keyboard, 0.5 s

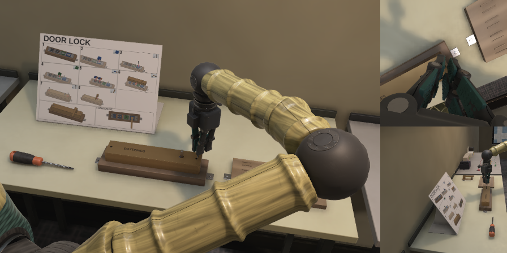R 73 797 927, 1 100 1, 59 0 -81, 8. Base. Camera 910, 3 62 79, 100 -5 0

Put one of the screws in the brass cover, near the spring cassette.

> a3 f8 w2 x7
